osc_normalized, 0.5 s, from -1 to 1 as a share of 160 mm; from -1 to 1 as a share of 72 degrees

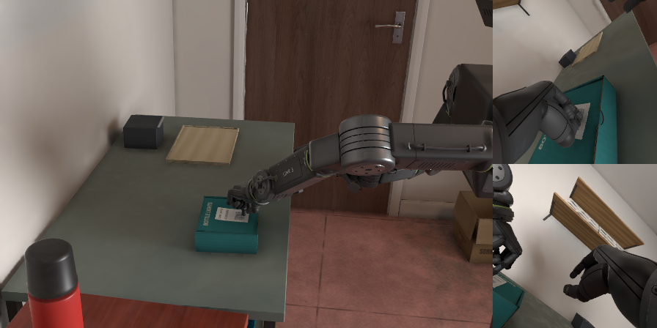R 504 -142 141, 91 5 -41, 40 2 91, 6, tips 13 26 105, 13 53 106, 6 37 62, -8 34 55, -18 33 50. L 613 -13 61, 16 -21 -96, -59 76 -26, 0, tips 18 -37 68, 14 -41 105, 5 -37 63, -9 -34 56, -19 -32 50. Base. Camera 498 1276 787, 8 -91 -42, -100 -10 2

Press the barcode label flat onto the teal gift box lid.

[0.003, 0.000, -0.002, 0.000, 0.000, 0.000, 0.53, 0.000, -0.068, 0.000, 0.000, 0.062, 0.000, 0.000, 0.000, 0.000, 0.000, 0.000, 0.000, 0.000, 0.000, 0.000, 0.002, 0.015, 0.122, 0.000, 0.000, 0.000, 1.00, 0.000, 0.000, 0.000, -0.002, -0.011, 0.004, 0.000, 0.000, 0.000, 0.000, 0.000, 0.000, 0.000, 0.000, 0.000, 0.000, 0.000, 0.000]
